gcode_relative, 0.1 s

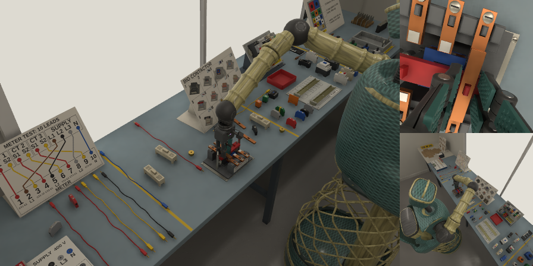R 524 436 94, 0 0 -100, -1 100 0, 22. Base. Camera -259 1376 1298, 52 -53 -67, -71 -70 0

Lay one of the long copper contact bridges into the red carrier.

G91 G1 X0.3 Y0.0 Z3.6 A0.0 B0.0 C0.0 S22.8
